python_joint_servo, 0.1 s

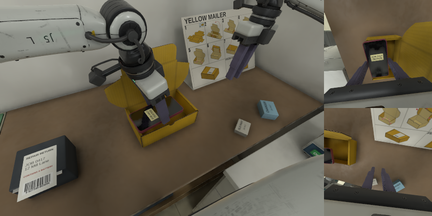R joints 105 71 -91 85 -78 102 -170, 451 -438 143, -1 13 -99, 11 -98 -13, 25. L joints 107 0 -97 85 -77 71 5, 424 -134 111, 9 -24 -97, 98 19 4, 75. Torso joints 291. Base. Camera 144 -31 440, 63 -27 -73, -39 -92 0
right.servo_j([1.835, 1.233, -1.587, 1.483, -1.366, 1.786, -2.962])
right.gripper.move(0.025)
left.servo_j([1.859, 0.005, -1.687, 1.489, -1.336, 1.235, 0.083])
left.gripper.move(0.075)
torso.move(0.291)
base.move(0.000, 0.000, 0.000)

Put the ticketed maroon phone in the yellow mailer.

right.servo_j([1.836, 1.234, -1.587, 1.486, -1.365, 1.787, -2.960])
left.servo_j([1.822, -0.080, -1.680, 1.345, -1.334, 1.244, -0.046])
left.gripper.move(0.065)
